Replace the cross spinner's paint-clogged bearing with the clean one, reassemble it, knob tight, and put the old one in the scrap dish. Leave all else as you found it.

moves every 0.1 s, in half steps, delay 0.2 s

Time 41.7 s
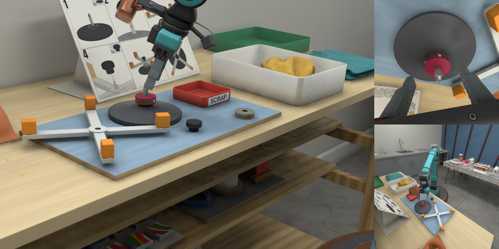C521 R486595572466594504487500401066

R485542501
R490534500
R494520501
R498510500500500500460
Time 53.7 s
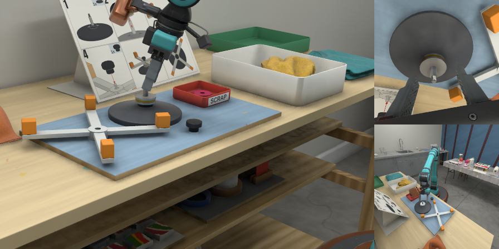C521 R484592568469595503492500400059

R410504377497464504500
R400526373497462506500
R399542379499464506500
R407552392499468506500
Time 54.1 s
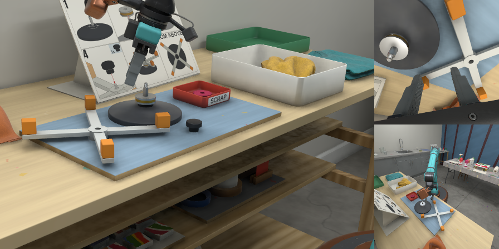C521 R471590551468595497510500400044

R425552414499476506500
R447544439497484506500
R468532463497490504500
hold
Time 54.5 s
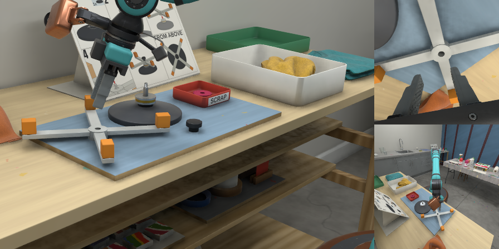C521 R458598535466594492525500403044

hold
hold
hold
R500506500500500500497
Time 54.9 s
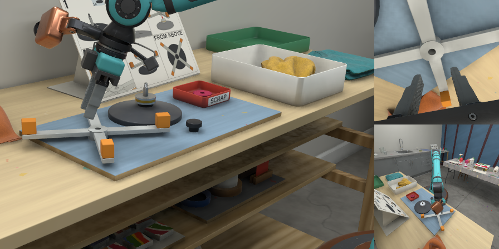C521 R456601533466593490527500404044

R496514499
R491530496
R485544495
R485548495
R485544495
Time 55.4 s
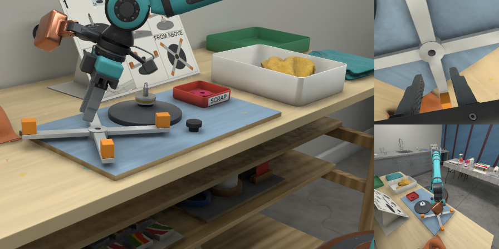C521 R455604533466593490527500404041

R489532496
R492524498
R496514499
R498508500
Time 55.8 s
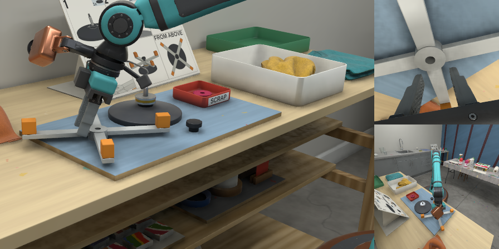C521 R452611532466594490527500404041

R500502500
hold
R502498500500500500460
hold
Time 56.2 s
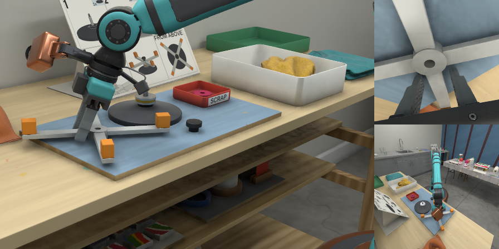C521 R451613532466593490527500404041

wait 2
R502496500
R502486500
R502474502
R506454509
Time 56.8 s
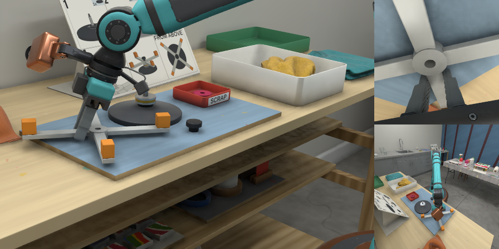C521 R451613532466593490527500404021

R512438521500502500500
R526428546500508500500
R541426573500512500500
R554428598500516500500
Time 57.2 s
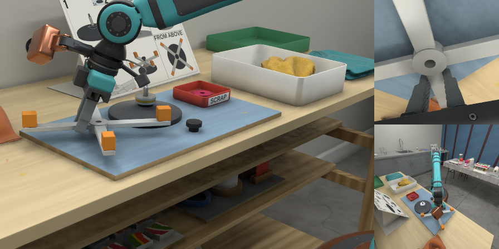C521 R452606534466593490526500404021

R563430614500518500500
R568438623500520500500
R567444625500522498500
R565454616502520498500
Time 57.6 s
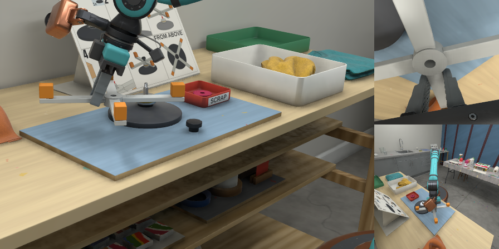C521 R460596549465593493518499402021

R557466603502516498500
R544482578
R530496555502506500500
R517500530
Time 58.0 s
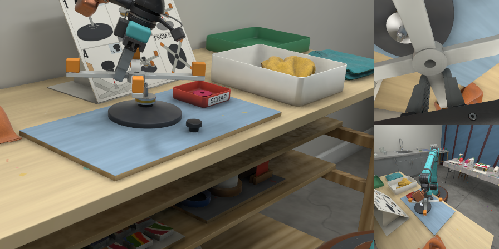C521 R470589566464593497508499400021

R509500514
hold
hold
hold
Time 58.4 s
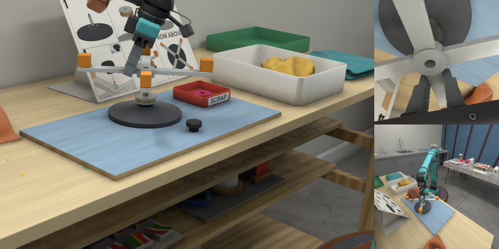C521 R473589572464593498506500400021

hold
R502504500
R502514498
R502528498
R502538498
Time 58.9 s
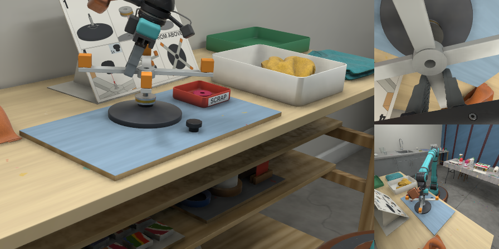C521 R473590572464593498506500400021

R502542500
R502540500
R502534500
R502524500
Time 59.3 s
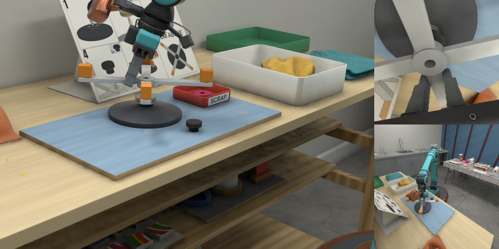C521 R473597572464593498506500400021

hold
hold
hold
R502498498
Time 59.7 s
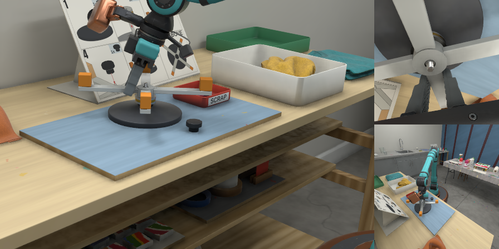C521 R473601572464593498506500400021

hold
hold
R502498500500500500512
hold
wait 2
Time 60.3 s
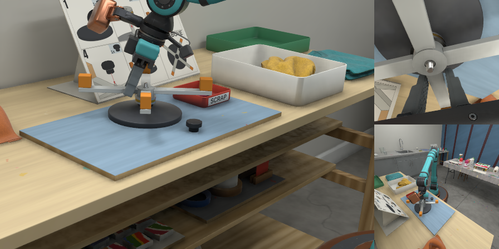C521 R473601572464593498506500400033

R504492499
R508482500
R519464498502494498500
R531446496507482497500
R549442487514462492500
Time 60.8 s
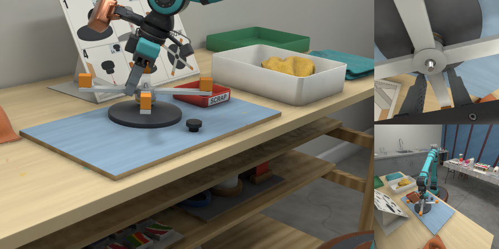C521 R474599572464593498507500400033

R568454474521436486500
R580472465528414483523
R584490457530400479500
R582504455529392477500
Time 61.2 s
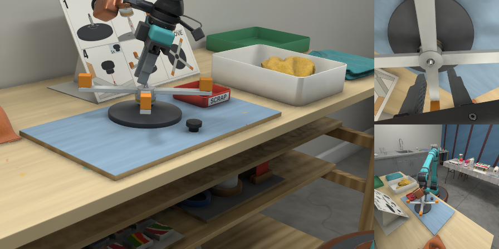C521 R483592569470595498535509407042

R580512454525388476500
R580520454521386476500
R580524454517384475500
R580530454513390476500
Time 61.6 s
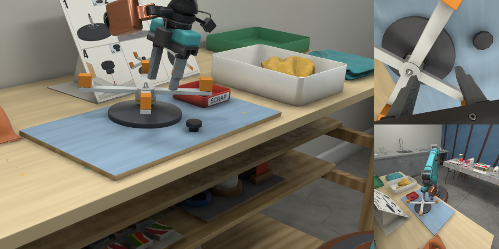C521 R495593561483599499583514446056

R576536454508398477500
R564536462506416481500
R549536469503438484500
R532528482500462490500
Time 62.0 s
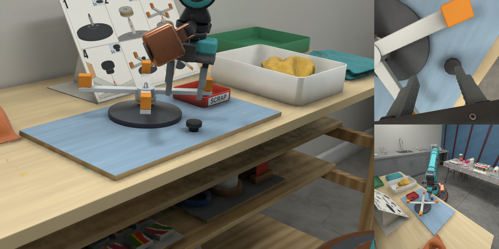C521 R507598554495600500600505500056

hold
hold
hold
R502498498
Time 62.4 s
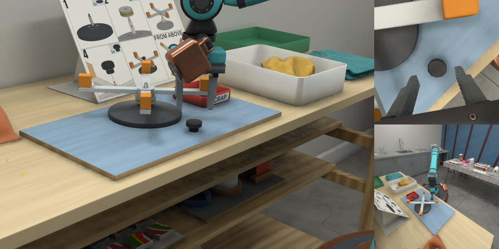C521 R511602552500600500599500517056

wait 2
R502508500500500500497
R502520500
R502538500
R502548498
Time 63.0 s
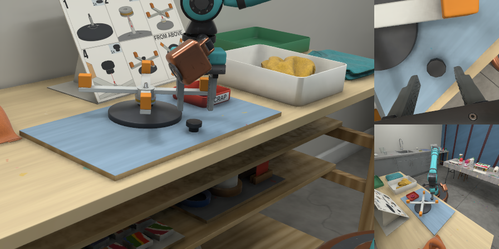C521 R511603552500600500599500517053

R502546498
R500536500
R502522500
R502512500500500500460
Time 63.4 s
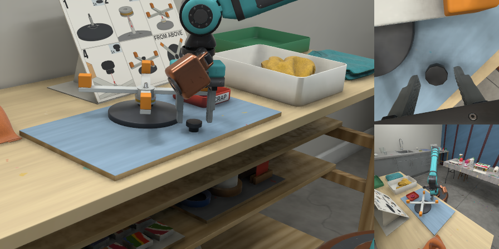C521 R511610552500600500599500517053

R502504500500500500460
R502500500500500500460
R502500500500500500465
R502498500
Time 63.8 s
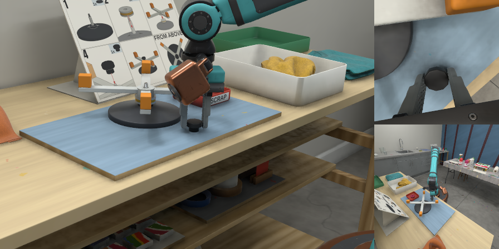C521 R511612552500600500599500517033

R502488500
R500474502500496500500
R491448506500484500500
R479426516500468500500
R454412536500442500500
R431410554500418500500
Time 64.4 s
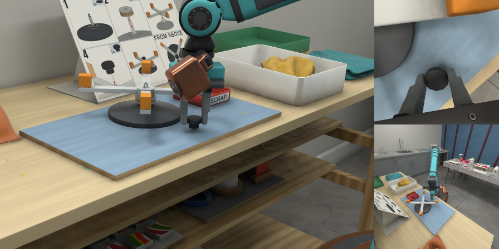C521 R510608552500600500598500521033

R409418568500400500500
R400430574502394500500
R402448575502404500500
R411464568502420500500
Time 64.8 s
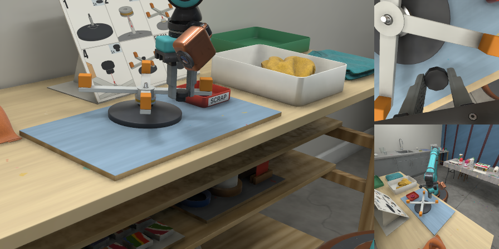C521 R499594560500600499579500561033

R432482554502444500500
R452496536502464500500
R476502520
hold
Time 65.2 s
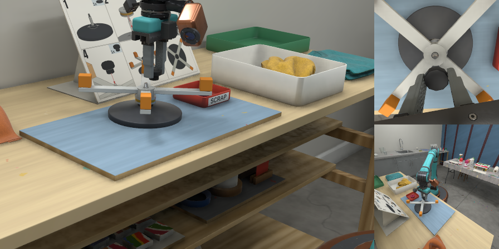C521 R485589571501600500546500589033

hold
R500498500
hold
hold
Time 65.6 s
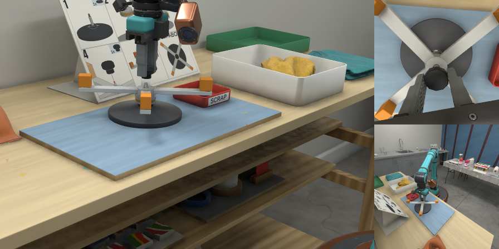C521 R483589572500600500542500591033

R502504500
R502510500
R502518500
R500520500
R500518500
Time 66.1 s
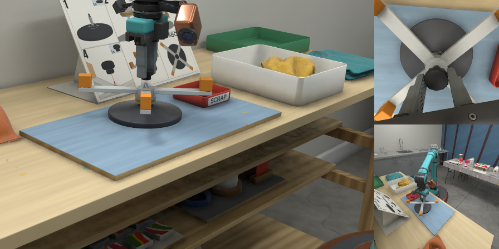C521 R483591572500600500542500591033

R502516500500504502500
R502510500500522502500
R502504500500548502500
R500500500500584500500
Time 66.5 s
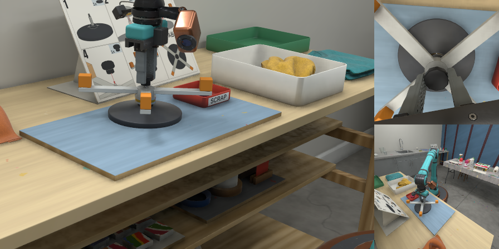C521 R483594572500600500544500590033

R500500500500616500500
R500500500500636500500
R500500500500646500500
R500500500500650500500
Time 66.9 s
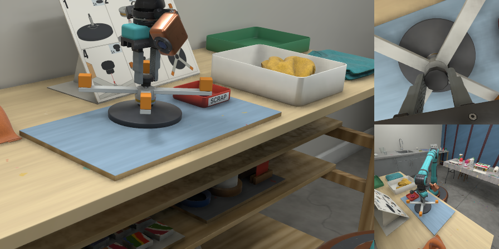C521 R483594572500600500584500554033

R500500500500652500500
R502500500500652500500
R502500500500652500500
R502500500500650500500
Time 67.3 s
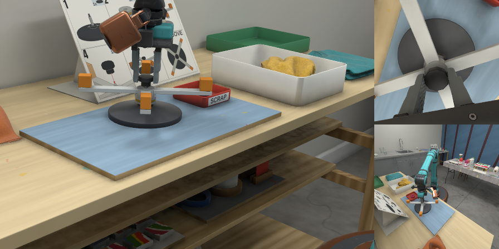C521 R483594572500600500597500474033

R502500500500650500500
R502500500500652500500
R502500500500652500500
R502500500500652500500
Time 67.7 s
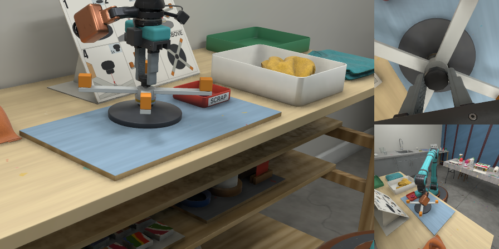C521 R483594572500600500546500411033

R502500500500652500500
R502500500500652500500
R502500500500650500500
R502500500500650500500
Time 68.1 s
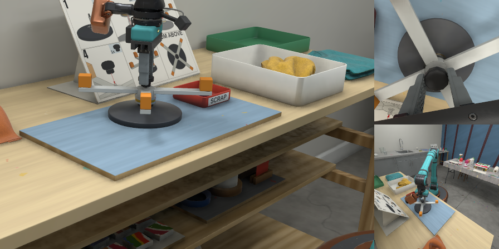C521 R483594572500600500465500406033

R502500498500650500500
R502500498500652500500
R502500498498652500500
R500500498498652500500
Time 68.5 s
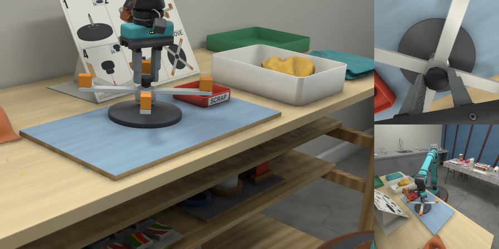C521 R483594573500600500407500463033

R500500498500652500500
R500500498500652500500
R500500500500650500500
R500500500500650500500
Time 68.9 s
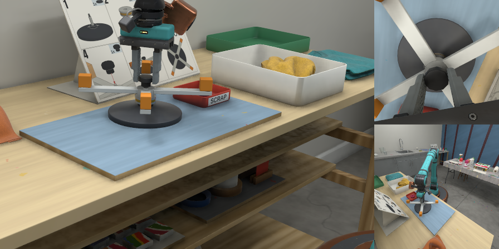C521 R483594573500600500410500544033

R500500500500636500500
R500500500500614502500
R500500500500578502500
R500500500500544502500
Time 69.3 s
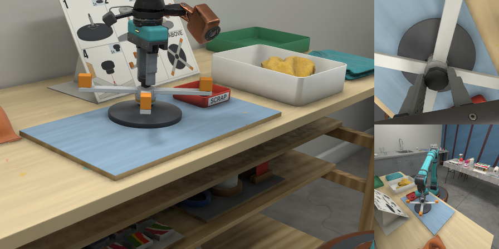C521 R483594572500600500465500594033

hold
hold
hold
hold
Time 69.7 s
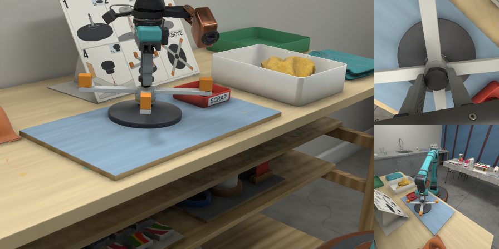C521 R483594572500600500483500599033

R500500500500500500511
hold
hold
hold
R502496498500498502500
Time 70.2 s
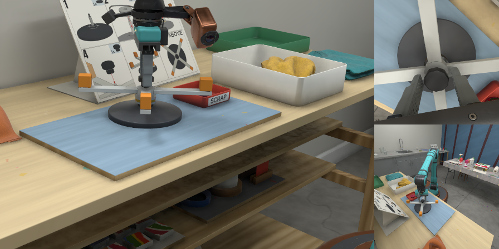C521 R483595573500600500483500599044

R502496498500470500500
R502496500500432500500
R502496500500394500500
R502496500500372500500
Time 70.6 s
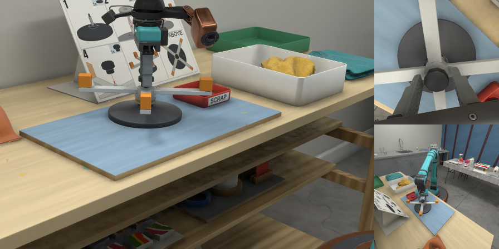C521 R483594572500600500476500597044

R502496498500360502500
R502498498500356502500
R502498500500354502500
R502498500502354500500
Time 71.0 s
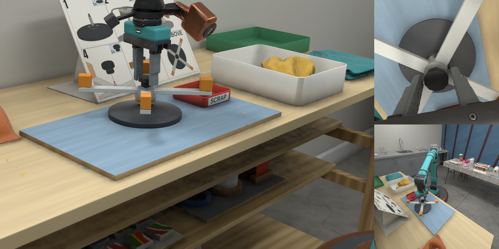C521 R483594572500600499419501559044

R502498500502354500500
R502498498502354502500
R502496498500354502500
R502496500500354502500
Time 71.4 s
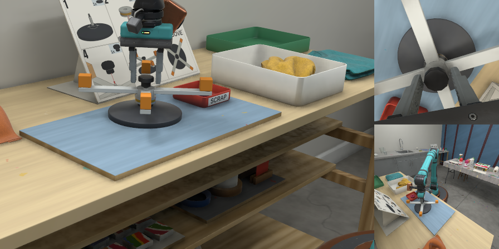C521 R483594572501600500402501482044

R502496500500354502500
R502498500500354502500
R502498500500354502500
R502498500500354500500
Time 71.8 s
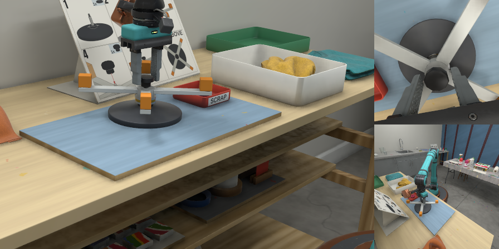C521 R483594572500600500445500417044

R500498500500354500500
R500498500500354500500
R502498500498354500500
R502498500498354500500
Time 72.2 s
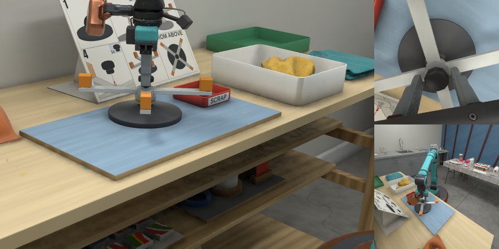C521 R483594572500600500523500403044

R502498500498354500500
R502498498498356502500
R502498498498372500500
R502496500500394500478
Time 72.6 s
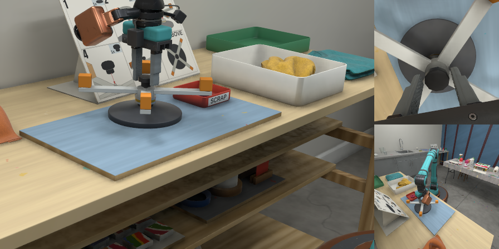C521 R483594572500600500586500449044

R502498500500430500500
hold
hold
R500498500500502500500
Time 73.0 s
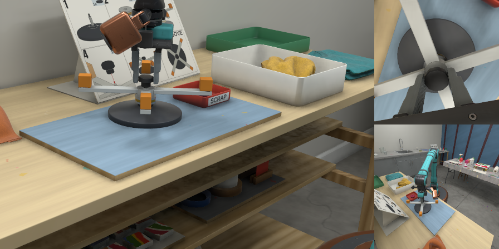C521 R483594572500600500600500502034

R500498500500538500500
R500498500500576500500
R502498500500612500500
R502498500500632500500
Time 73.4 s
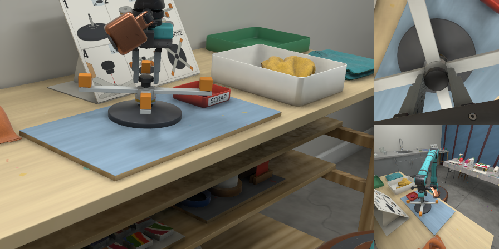C521 R483594572500600500600500496033

R502498500500642500500
R502498500500644500500
R502498500500646500500
R502498500500646500500
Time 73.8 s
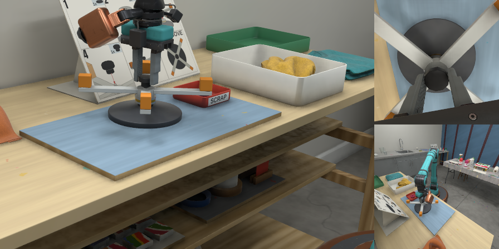C521 R483594572500600500573500431033

R502498500500646500500
R502498500500646500500
R502498500500646500500
R502498500500646500500
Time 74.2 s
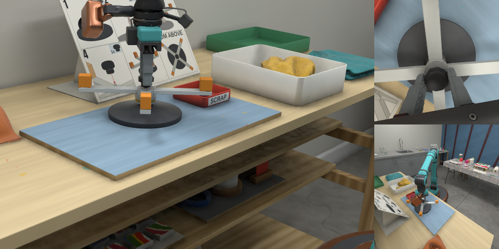C521 R483594572500600500501500400033

R502498500500646500500
R502498500500646500500
R500498500500646500500
R500498500500646500500
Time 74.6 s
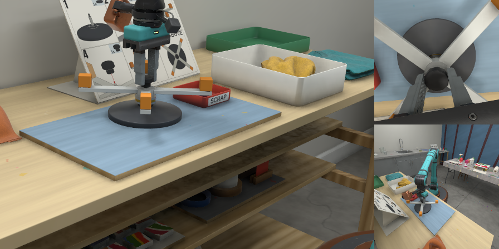C521 R483594572500600500428500431033

R500498500500646500500
R500498500500646500500
R500498500500646500500
R500498500500646500500
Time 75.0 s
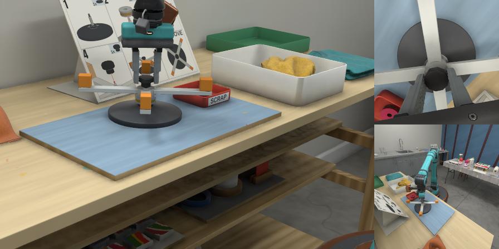C521 R483594572500600500400500504033

R500498500500646500500
R500498500500642500500
R500498500500626500500
R500498500500600500500
